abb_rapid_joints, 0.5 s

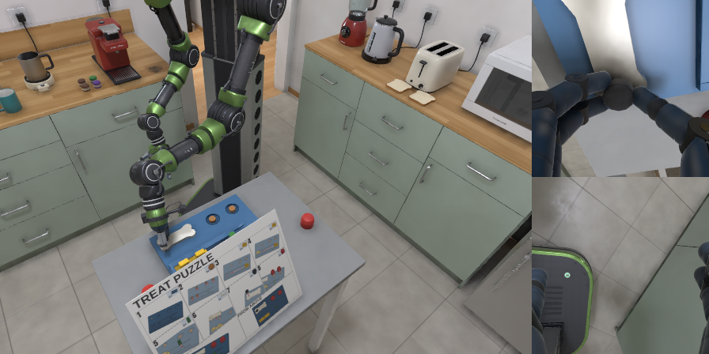R joints 1 -30 95 30 -62 55, 278 -205 720, 32 -22 -92, 21 -93 29, 126, tips 0 -75 146, 12 74 147, -12 74 147. L joints -10 24 73 -32 -74 -123, 653 175 917, -1 0 -100, 72 69 -1, 17, tips 0 18 144, 12 -16 146, -12 -16 146. Torso joints 727. Base. Camera 1088 693 1826, -65 -27 -71, -43 90 4
T_ROB_R: MoveAbsJ [0.8,-30.0,95.1,29.6,-61.9,55.4], vmax, fine, tool0;
T_ROB_R: g_MoveTo 126.1;
T_ROB_R: Set_thumb [0.0,-74.9,145.6];
T_ROB_R: Set_index [11.5,73.7,146.7];
T_ROB_R: Set_middle [-11.5,73.7,146.7];
T_ROB_L: MoveAbsJ [-10.1,23.9,72.6,-32.4,-73.5,-123.3], vmax, fine, tool0;
T_ROB_L: g_MoveTo 17.0;
T_ROB_L: Set_thumb [0.0,17.8,144.3];
T_ROB_L: Set_index [11.5,-16.5,146.0];
T_ROB_L: Set_middle [-11.5,-16.3,145.9];
Set_torso [727.1];
Set_base [0.0,0.0,0.0];

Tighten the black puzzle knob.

T_ROB_R: Set_thumb [0.0,-74.8,145.6];
T_ROB_R: Set_index [11.5,73.6,146.8];
T_ROB_R: Set_middle [-11.5,73.6,146.8];
T_ROB_L: MoveAbsJ [-7.5,19.9,78.4,-17.7,-61.8,-151.9], vmax, fine, tool0;
T_ROB_L: g_MoveTo 20.5;
T_ROB_L: Set_thumb [0.0,20.1,144.4];
T_ROB_L: Set_index [11.5,-18.8,146.1];
T_ROB_L: Set_middle [-11.5,-18.7,145.9];
Set_base [0.0,-0.1,0.0];
